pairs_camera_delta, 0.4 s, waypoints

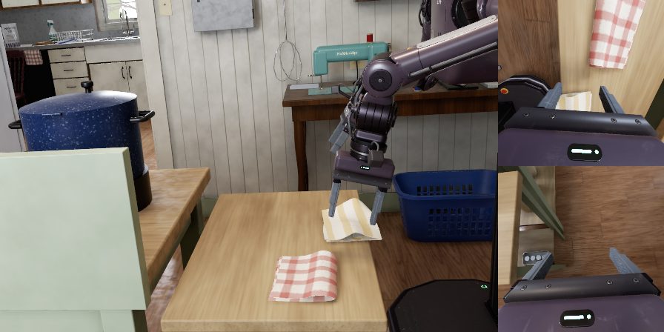R 259 -66 1622, -49 81 31, 11 -30 95, 110. L 208 96 1067, -15 94 31, -98 -18 9, 72. Camera 1224, -8 -95 -29

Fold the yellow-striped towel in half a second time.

R: position x=+0 y=+0 z=+0 | L: position x=+66 y=-28 z=+92 rotation rx=+4.1 ry=-10.1 rz=+25.7
